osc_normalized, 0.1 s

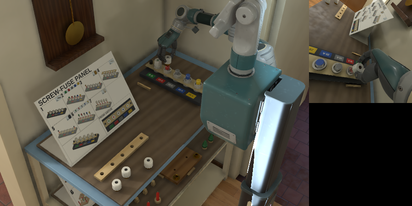R 596 -377 138, 0 1 -100, 28 96 1, 27, tips 16 26 124, 24 69 125, 6 68 125, -10 43 55, -22 42 51. Base. Camera -354 931 1309, 46 -58 -67, -79 -62 0

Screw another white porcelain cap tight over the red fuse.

[0.002, 0.001, -0.037, 0.000, 0.000, 0.000, 0.74, 0.000, 0.000, 0.000, 0.000, 0.000, 0.000, 0.000, 0.000, 0.000, 0.000, 0.000, 0.000, 0.000, 0.000, 0.000, 0.000, 0.000, 0.000]
